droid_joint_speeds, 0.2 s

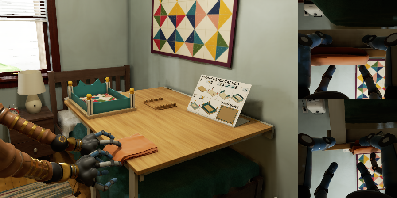R joints 79 24 -140 67 -88 -42 87, 582 -124 -1, 94 14 -30, 12 70 70, 85, tips 0 -52 179, 52 0 179, 0 52 179, -52 0 179. L joints 87 -6 -106 55 -122 -23 81, 664 49 -1, 94 0 -35, -24 71 -66, 104, tips 0 62 179, 62 0 179, 0 -62 179, -62 0 179. Torso joints 637. Base. Camera 177 -1084 645, 51 81 -29, 85 -53 2

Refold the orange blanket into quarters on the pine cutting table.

[0.00, 0.00, 0.00, 0.00, 0.00, 0.00, 0.00, 0.57, 0.000, 0.000, 0.000, 0.000, 0.000, 0.000, 0.000, 0.000, 0.000, 0.000, 0.000, 0.000, -0.18, 0.03, 0.09, 0.08, 0.24, -0.01, -0.19, 0.46, 0.000, 0.000, 0.000, 0.000, 0.000, 0.000, 0.000, 0.000, 0.000, 0.000, 0.000, 0.000, 0.000, 0.000, 0.000, 0.00]
